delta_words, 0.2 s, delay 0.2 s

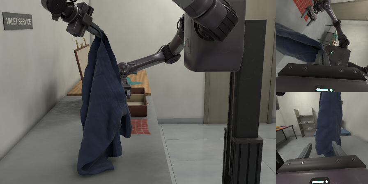R -86 323 1395, 4 11 -99, -100 -1 -4, 70. L -142 31 1175, 63 50 60, 33 -87 37, 3. Base. Camera 571, 0 21 98, 100 0 0

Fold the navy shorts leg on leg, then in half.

R right 0 L up 1 tipaway 0 close 3 B500500500
